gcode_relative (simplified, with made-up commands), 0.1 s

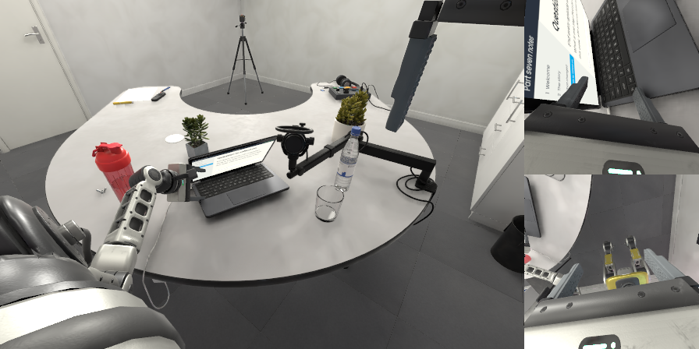R 338 23 484, 0 1 -100, 0 -100 -1, 110. L 440 592 70, 79 9 -61, -52 -43 -74, 81. Camera 104 50 571, 61 51 -61, 64 -77 0

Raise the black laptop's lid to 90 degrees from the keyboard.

T2 G91 G1 X0.0 Y0.0 Z0.0 A0.0 B0.0 C0.0 S109.8
